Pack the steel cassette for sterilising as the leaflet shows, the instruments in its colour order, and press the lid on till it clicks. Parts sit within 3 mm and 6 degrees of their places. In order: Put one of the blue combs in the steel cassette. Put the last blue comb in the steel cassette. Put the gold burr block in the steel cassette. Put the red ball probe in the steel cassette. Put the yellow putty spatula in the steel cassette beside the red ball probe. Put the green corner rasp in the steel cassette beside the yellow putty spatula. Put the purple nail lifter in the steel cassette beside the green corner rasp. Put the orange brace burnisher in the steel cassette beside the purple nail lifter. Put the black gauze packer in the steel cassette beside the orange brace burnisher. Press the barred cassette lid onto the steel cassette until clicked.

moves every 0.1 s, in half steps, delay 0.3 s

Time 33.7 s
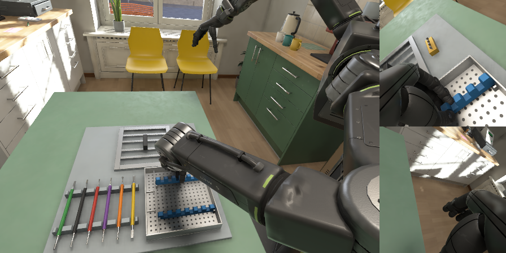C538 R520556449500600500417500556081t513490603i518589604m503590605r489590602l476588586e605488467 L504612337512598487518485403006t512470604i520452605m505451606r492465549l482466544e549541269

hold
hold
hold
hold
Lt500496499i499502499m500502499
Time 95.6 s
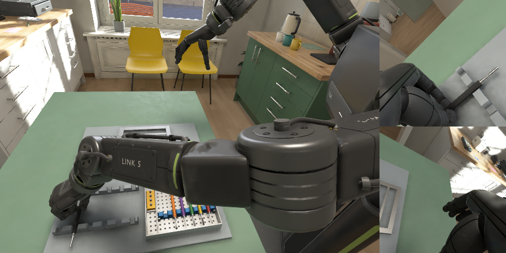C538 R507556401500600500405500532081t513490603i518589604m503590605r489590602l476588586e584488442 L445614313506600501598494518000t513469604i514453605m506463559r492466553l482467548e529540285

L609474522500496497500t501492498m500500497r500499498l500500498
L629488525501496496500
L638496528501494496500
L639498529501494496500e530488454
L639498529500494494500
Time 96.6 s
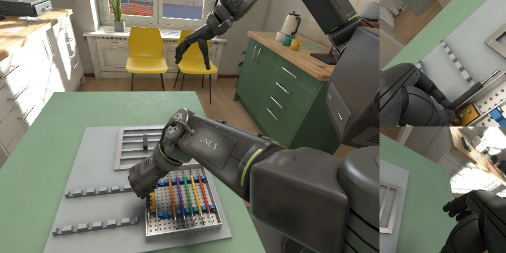C538 R507556402500600500405500532081t513490603i518589604m503590605r489590602l476588586e584488442 L486605321507600502597493523000t513469604i513453605m506463555r492465549l482467544e540530265

L509500503500500497500
hold
hold
L504510501
L504522501500502500500
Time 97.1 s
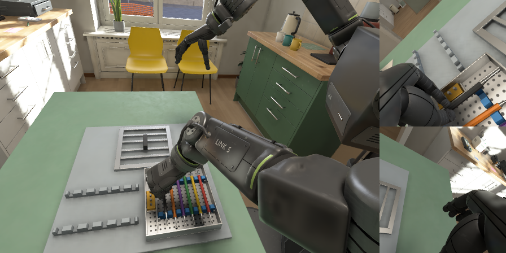C538 R507556401500600500405500532081t513490603i518589604m503590605r489590602l476588586e584488442 L493607322508600502597492524000t513469604i513453605m506463555r492465548l482466544e541531263

L503526503
L501524501
L501520501
L503514500
L503508500
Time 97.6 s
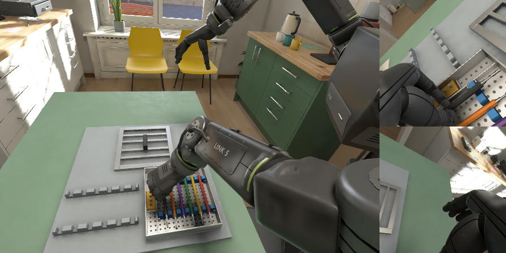C538 R507556401500600500405500532081t513490603i518589604m503590605r489590602l476588586e584488442 L493610323509600502597491523000t513469604i513453605m506463555r492465548l482466544e541532264

hold
hold
hold
Lt501494498i501506498l500499500
Lt500498499i500502499
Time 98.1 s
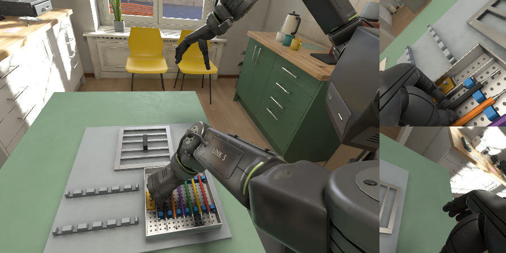C538 R507556401500600500405500532081t513490603i518589604m503590605r489590602l476588586e584488442 L493614322509600502597491523000t513469604i513453605m506463555r492465548l482466544e540534264

Lt500501500i500499500l500501500
Lt500501500i500499500l500501500
Lt500502500i500498500
Lt500502500i499498500
Lt500503500i499497500
Lm500500502r500500502l501500501
Li500498500
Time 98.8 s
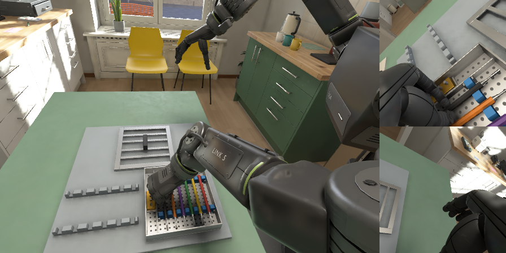C538 R507556401500600500405500532081t513490603i518589604m503590605r489590602l476588586e584488442 L493614322509600502597491523001t512471605i513452606m506463555r492465548l482467544e540534264

hold
L503496503i500498500r500501501l500500501
L503480503t500503500i499497500
L503462503e503480497
L503448500i500499500m500500501
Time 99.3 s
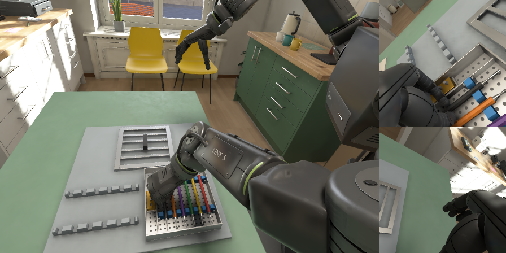C538 R507556401500600500405500532081t513490603i518589604m503590605r489590602l476588586e584488442 L493614322509600502597491523003t512472604i513450605m506463556r492465550l482467545e540534264

L503446500t501500500m500500502r500500502l500500501
L503462500t500499500i500501500m499499503r500501502
Lr500501502l500500501
Lm500500502r500500502l500500501
Lm500500502r500500502l500500501
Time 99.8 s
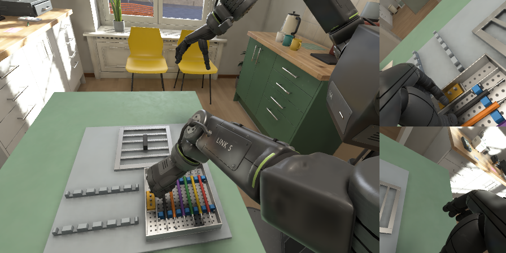C538 R507556401500600500405500532081t513490603i518589604m503590605r489590602l476588586e584488442 L493605322508600502597491523007t513474604i513447605m506463558r492466552l482467546e541531263

Ll500500501
Lr500500502l500500501
Lt500501501i500498501m500500502
Lt500509502i500489502m500500510
Lt500521502i503477502m499490529l500500501
Lt500531499i505472499m498466540
Lt500529497i505474497m500449533l501500502
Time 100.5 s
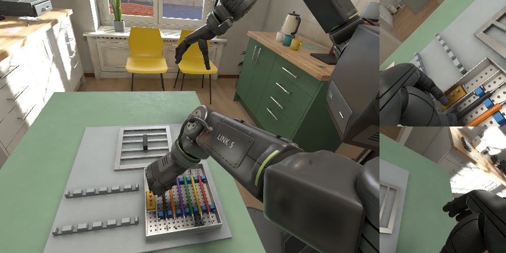C538 R507556401500600500405500532081t513490603i518589604m503590605r489590602l476588586e584488442 L493604323509600502597491523007t512474604i513448605m505463561r492467555l482467548e542530263

Li505484497m501461517
Li503492498m502476502
Lm501491499
hold
hold
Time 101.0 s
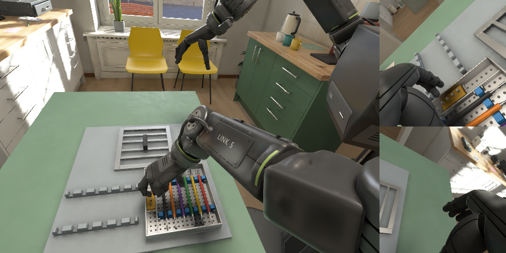C538 R507556401500600500405500532081t513490603i518589604m503590605r489590602l476588586e584488442 L493604323509600502597491523079t512508604i518413605m504419606r492466556l482467550e542530263

R517504525 L492498528t500495501i500505500m500507500
R533508552 L480498558500502503500t500489501i500511500m500512500
R552514584e548514577 L466498595499504504500t500487501i500510500m500512500
R564518607e562528600 L458498618499504507500t500487500m500512500e438496610
R571522616e572546612 L454498631499504507500t500488500i500507499m500512500e440498622
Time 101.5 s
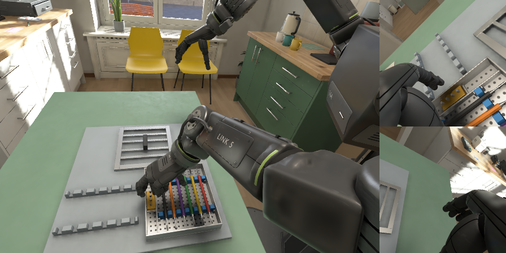C538 R507556402500600500405500532081t513490603i518589604m503590605r489590602l476588586e585488443 L493604323509600502597491523081t512510603i520413605m505411605r492466556l483467550e541530263

R574524619e581560615 L454500634499504510500t500487500i500511500m500512500e448504628
R574524619e589574612 L452500632500504508500t500493500i500511500m500511500e458510632
R574522619e598578600 L452498629500504508500t500496500i500505500m500505500
R574522619e605586590 L456498617500504508500t500497500i500505500m500503500
R574522619 L466498598t500497500m500501500
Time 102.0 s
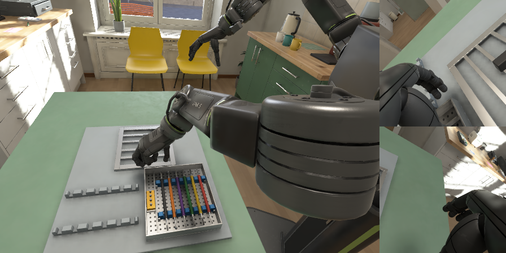C538 R518560421500600500405500532081t513490603i518589604m503590605r489590602l476588586e598494463 L484604344506600501598494521051t512492604i520427605m505430605r492466556l483467550e529529285

R574524619e613588562 L478498563500502506500t500499500i500501500
R572522615e612590548 L491498530t501494499i500503499m500504499r500500498l500500499
R565520602e601574531 Lt500499500i500501500m500501500r499500500l500501500
R554514583e581558517 Lt500495499i500503499m500502499r500500499l500500499
R533510552 Lt500501500i500499500m500498500r500500501l500500501
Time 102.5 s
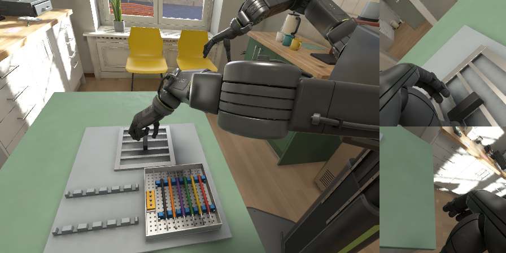C538 R535565449500600499405500532081t513490603i518589604m503590605r489590602l476588586e621511482 L474604370501600500598499518034t512485605i520438606m505438605r492466556l483467550e525532308

R516504524
hold
Lm500500501
hold
R503498497
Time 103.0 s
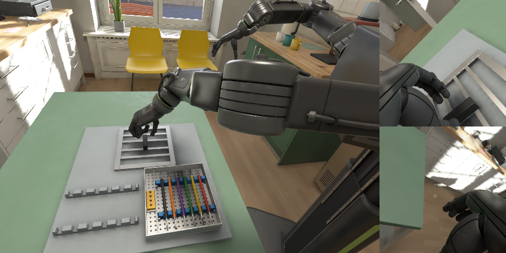C538 R545568465500600500405500532081t513490603i518589604m503590605r489590602l476588586e637523486 L474604371500600500598500518031t513482604i520439605m505439605r492467556l482467550e525532309

hold
hold
R504496496 L500500494
L501500493
hold
hold
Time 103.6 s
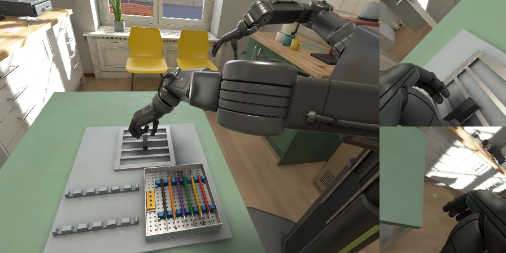C538 R545569465500600500405500532081t513490603i518589604m503590605r489590602l476588586e638523486 L474604371500600500598500518032t513483604i520438605m505439605r492466556l482467550e525532309

hold
hold
L500514503
L500528506
L500538506
L500540503
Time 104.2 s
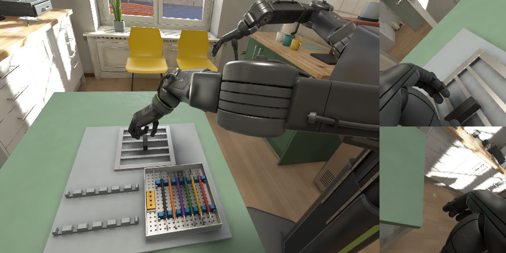C538 R545568465500600500405500532081t513490603i518589604m503590605r489590602l476588586e638523486 L474605370500600500598500518032t513483604i520438605m505439605r492466556l482467550e525532309

L501528499
hold
hold
hold
hold
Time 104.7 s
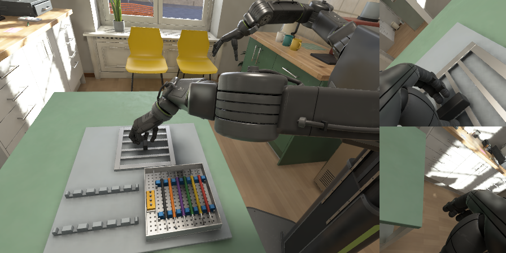C538 R545568465500600500405500532081t513490603i518589604m503590605r489590602l476588586e638523486 L473612371500600500598500518032t513483604i520438605m505439605r492466556l482467550e525537311

Lt500496501i500504501m500505500
hold
Lt500496500i500505500m500506500
Lt500494500i500507500m500506500
Lt500494500i500507500m500506500
Li500506500m500506500
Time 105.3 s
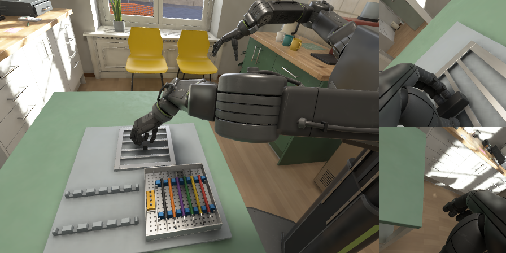C538 R545568465500600500405500532081t513490603i518589604m503590605r489590602l476588586e638523486 L473612371500600500598500518027t513480605i520441606m505442606r492466556l482467550e525537311

Lt500495500i500507500m500506500
Lt500494499i500507499m500500499
Lt500498499i500503499m500502499
Lt500493498i499504498m500504498r500500499l500500499
Lt501489496i499506497m500507497r500500497l500500498
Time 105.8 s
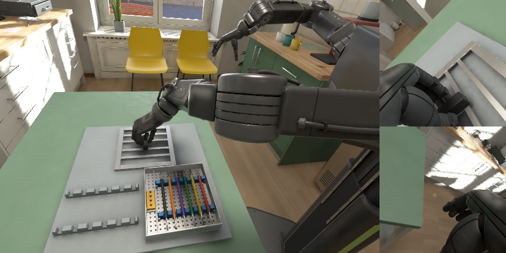C538 R545568465500600500405500532081t513490603i518589604m503590605r489590602l476588586e638523486 L473612371500600500598500518012t513474605i520450606m505450606r492466556l482467550e525537311

Lt501486495m500507497
L501486499t501487496i499506498l501500498
L501464499m499506498r500500498l501500498
L506444491r500500498e501466484
L514432480i499507498r500500498l500500498e501460473
L526442456e506456445
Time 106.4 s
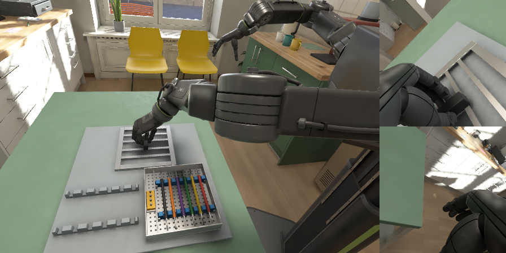C538 R545568465500600500405500532081t513490603i518589604m503590605r489590602l476588586e638523486 L473612371500600500598500518010t513473604i520450605m506450605r492467553l482467548e525537311

L546464427r500500498l500500498
L561488400
L569500389
L572502383r500499498l500499498e532492386
L573504384500498497500e539496388
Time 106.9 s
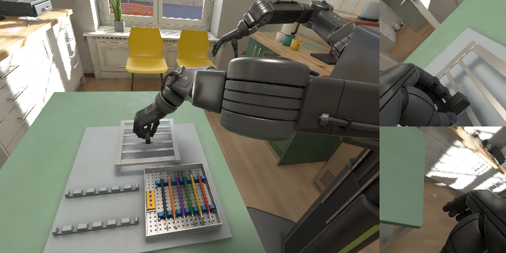C538 R545568465500600500405500532081t513490603i518589604m503590605r489590602l476588586e638523486 L477601366499600500598501518010t513473604i520451606m505450606r492467551l482467546e525529302

L573504384e548498390
L575506386e556504390
L569504394t502487496r499499499l500499499
R501498499 L559504407
L544502431
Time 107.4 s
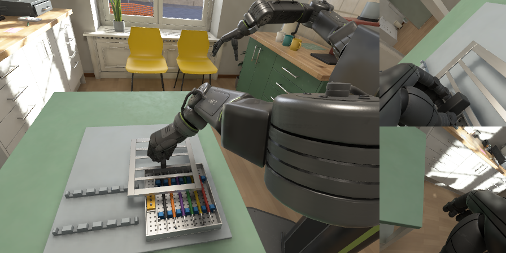C538 R545568465500600500405500532081t513490603i518589604m503590605r489590602l476588586e638523486 L492601342499600500598500518010t513473604i520451606m505450606r492466548l482466543e533528278

L526500461
L513500484
hold
hold
hold
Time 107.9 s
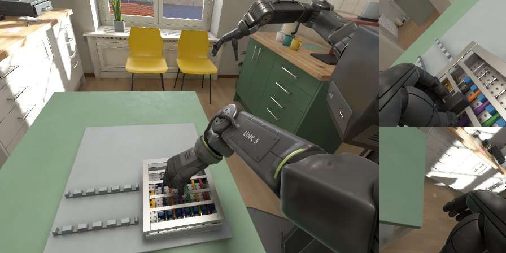C538 R545568465500600500405500532081t513490603i518589604m503590605r489590602l476588586e638523486 L503602325500600500598500518010t513473604i521451606m505450606r491465547l482465543e544530260

L501506499497498503500
L500514497496498504500
L500518497
L500516500497500503500
L501514499
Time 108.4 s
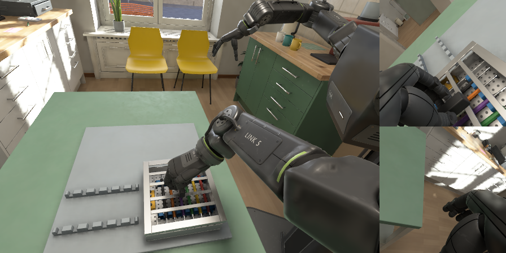C538 R545568465500600500405500532081t513490603i518589604m503590605r489590602l476588586e638523486 L503602324500600500598500519010t513473604i521451606m505450606r491465547l482465543e544530260

L503510500
L501506499
hold
hold
L501502499t502484495i498509497m500507497r500499500
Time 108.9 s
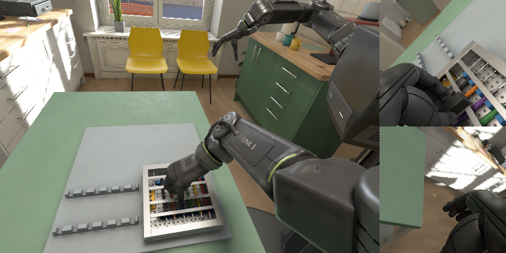C538 R545568465500600500405500532081t513490603i518589604m503590605r489590602l476588586e638523486 L502606324498600498598502519010t513473604i521451606m505450606r491465547l482465543e543532262

L501504499t503475489i497513494m499512494l500500501
L501506499t504469485i496516493m499515492
L501510499t504469484i497516492
L501514499t505468484m499515492
L501518499l500500499
L501518499i495516493
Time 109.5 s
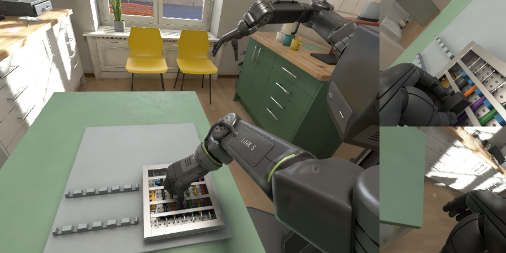C538 R545568465500600500405500532081t513490603i518589604m503590605r489590602l476588586e637523486 L502607324498600498598502519009t513472604i519451605m505451605r491464547l482465543e542532262

hold
L503510500t503469484i493514494
L503502500
L501496499
L500492497i498516493
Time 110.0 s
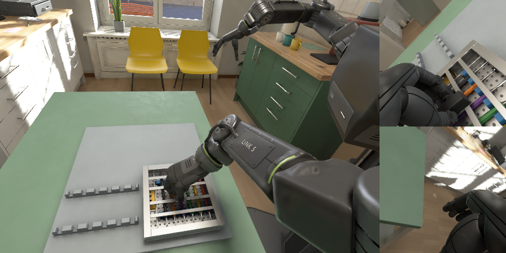C538 R545568465500600500405500532081t513490603i518589604m503590605r489590602l476588586e637523486 L502607324498600498598503520008t514472604i524452605m507452605r491464547l481465543e542532262

L501492496
L503492497
hold
hold
hold
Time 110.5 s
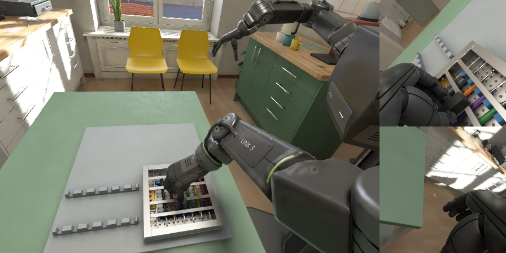C538 R545568465500600500405500532081t513490603i518589604m503590605r489590602l476588586e637523486 L502607324498600498598502519008t513472604i519451605m506451605r491464547l481465542e542532262

L503496500t501483494i498508497m498508496e496492507
L503500500t501500500i499500500m500501500
Lt500501500i500499500m500499500
L503496500t500501500i500498500m501499500
L503478500t500501499m500498499
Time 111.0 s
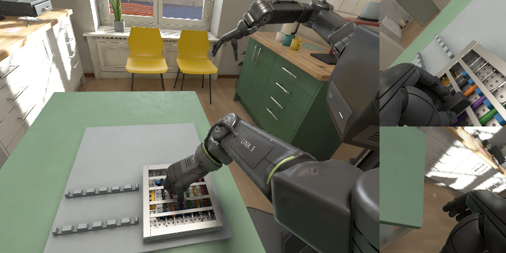C538 R545568465500600500405500532081t513490603i518589604m503590605r489590602l476588586e638523486 L502607324498600498598502519009t514472604i521451605m506451605r491464547l481465542e543532262

L506454500t500502499i500498499m500498499
L520430503t500508500i500492500m500491500r500500501l500501503
L538414509t500512500i499487500m500487500r500502505e515462487
L555406512t499513500i499486500m499486500r500501504l501502505e514430500
L564404515t499509500l501501502e514402511
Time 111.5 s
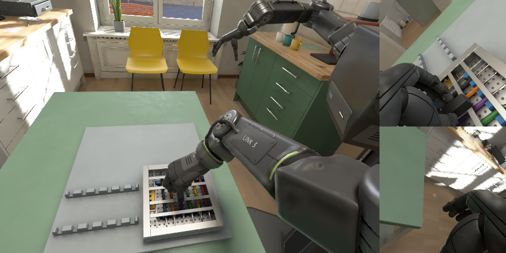C538 R545568465500600500405500532081t513490603i518589604m503590605r489590602l476588586e638523486 L503604324498600498598502519014t513475604i521449605m506448605r491464547l481465542e543530261

L562414513r500500502e516400518
L552430509i500498500l500500501e517412517
L535456504r500500502e513442513
L520478500
L507492498r500500502l500500501
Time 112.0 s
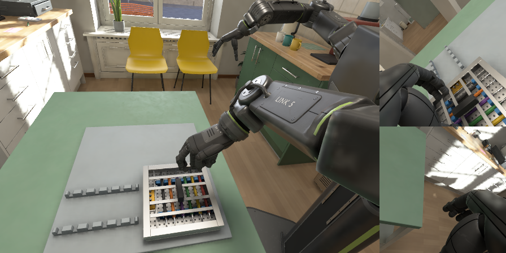C538 R545568465500600500405500532081t513490603i518589604m503590605r489590602l476588586e637523486 L513585327497600498598503519044t513489604i520433605m506433605r491465552l482467547e547516261

Ll501500501
Ll501500501
Ll501500501
Lr500501501l500500501
Ll500500501
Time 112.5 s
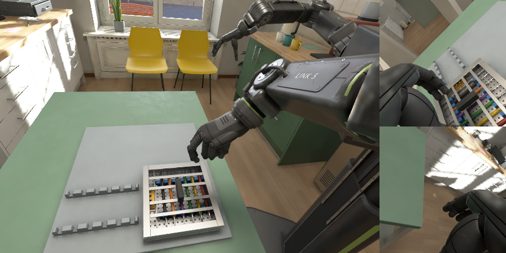C538 R545568465500600500405500532081t513490603i518589604m503590605r489590602l476588586e637523486 L517580327498600498598502519045t512490604i520433605m505432605r492466554l482467548e549509262

L503498500
hold
hold
L503500500
hold
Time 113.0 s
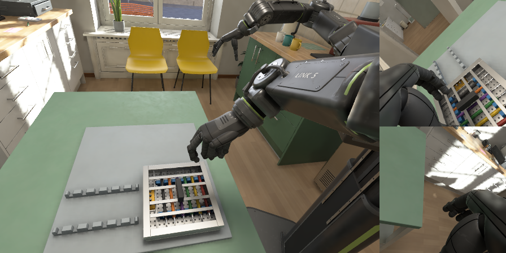C538 R545568465500600500405500532081t513490603i518589604m503590605r489590602l476588586e637523486 L517579327498600498598502519045t512490604i520433605m505432605r492466556l482467550e548509262

hold
hold
hold
hold
hold
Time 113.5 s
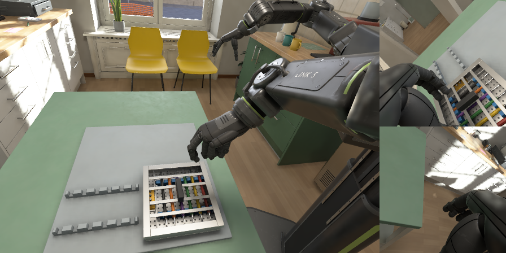C538 R545568465500600500405500532081t513490603i518589604m503590605r489590602l476588586e637523486 L517579328498600498598502519045t512490604i520433605m505432605r492467556l482467550e548509262

done
